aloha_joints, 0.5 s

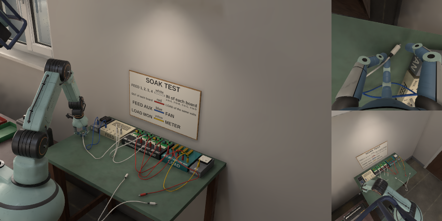R joints -27 38 102 -10 18 55, 480 259 21, 21 12 -97, 92 -35 16, 31, tips 0 -7 146, 47 27 147, -7 4 146. Torso joints 262. Base. Camera -757 -1201 1131, 74 51 -45, 58 -81 3
[-0.465, 0.669, 1.783, -0.167, 0.315, 0.957, 0.22, 0.000, -0.007, 0.146, 0.047, 0.027, 0.147, -0.007, 0.004, 0.146, 0.262, 0.000, 0.000, 0.000]

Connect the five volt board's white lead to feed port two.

[-0.410, 0.623, 2.056, -0.304, -0.259, 1.061, 0.20, 0.000, -0.007, 0.145, 0.047, 0.027, 0.147, -0.006, 0.003, 0.146, 0.262, 0.000, 0.000, 0.000]
